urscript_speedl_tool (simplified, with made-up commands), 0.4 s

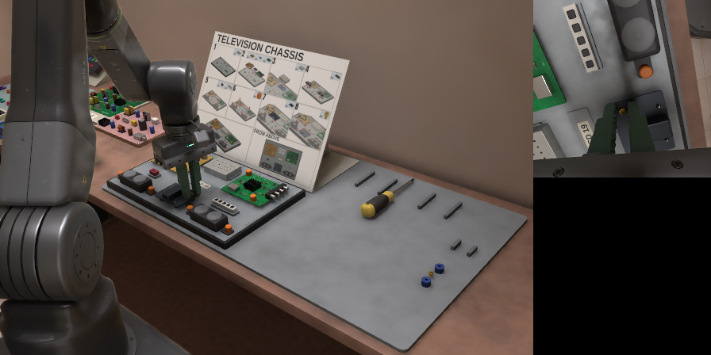R -191 605 1013, 0 100 0, -81 0 -58, 12. Base. Camera 1355, -4 50 86, 100 7 0

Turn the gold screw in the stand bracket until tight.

speedl(in_tool([0.000, 0.001, -0.040, 0.00, 0.01, -1.49]), a=5)
rq_move(228)
set_base([0.000, 0.000, 0.000])
